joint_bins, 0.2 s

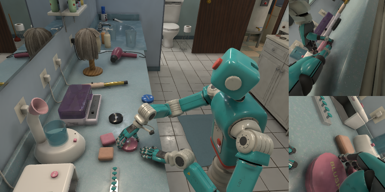R joints 59 17 -41 89 34 -77 17, 458 -29 831, 8 5 -100, 89 44 10, 63, tips 10 -14 78, 14 75 80, 3 77 79, -9 76 77, -19 75 63. L joints 30 37 -41 127 27 -60 22, 351 36 797, 26 -20 -94, -75 57 -33, 20, tips 37 -69 49, 17 -95 64, 3 -102 66, -11 -95 65, -26 -80 57. Torso joints 255. Camera 452 565 1483, -7 -83 -56, -100 7 3

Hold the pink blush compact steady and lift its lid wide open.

128 128 128 128 128 128 128 255 128 128 128 128 128 128 128 128 128 128 128 128 128 128 128 128 128 128 129 128 128 128 81 128 128 128 128 128 128 128 128 128 128 128 128 128 128 128 128
